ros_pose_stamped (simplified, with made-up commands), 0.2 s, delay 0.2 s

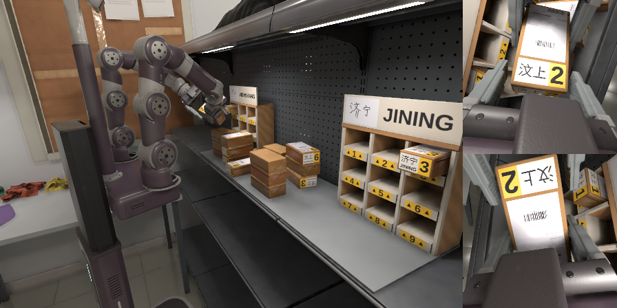R 440 -20 222, 50 66 -56, 80 -9 60, 73. L 431 40 241, 44 -60 -67, -79 8 -60, 91. Base. Camera -277 -1005 423, 60 74 -31, 77 -64 -6
right_pose: {position: {x: 0.4401, y: -0.0200, z: 0.2225}, orientation: {x: -0.571, y: -0.675, z: -0.466, w: 0.026}}
right_gripper: {position: 0.0733}
left_pose: {position: {x: 0.4309, y: 0.0401, z: 0.2413}, orientation: {x: -0.542, y: 0.736, z: -0.407, w: 0.002}}
left_gripper: {position: 0.0910}
base: {forward: 0.0000, left: 0.0000, turn_left: 0.000}

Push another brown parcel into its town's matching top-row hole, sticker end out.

right_pose: {position: {x: 0.4401, y: -0.0198, z: 0.2227}, orientation: {x: -0.571, y: -0.675, z: -0.466, w: 0.027}}
right_gripper: {position: 0.0700}
left_pose: {position: {x: 0.4315, y: 0.0389, z: 0.2404}, orientation: {x: -0.541, y: 0.735, z: -0.408, w: 0.003}}
left_gripper: {position: 0.0700}
base: {forward: 0.0000, left: -0.0002, turn_left: 0.000}
